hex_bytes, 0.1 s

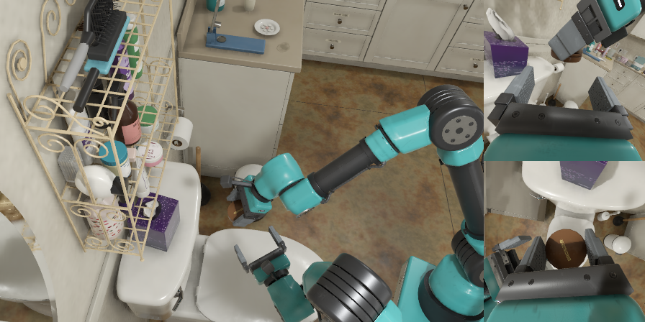R 68 1036 596, -51 86 -7, -23 -5 97, 65. L 118 1076 526, -49 -10 87, 86 -18 47, 94. Camera 1560, 6 81 59, 100 -8 0

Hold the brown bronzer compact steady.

8008008008008008005EA7F7809884800800800000
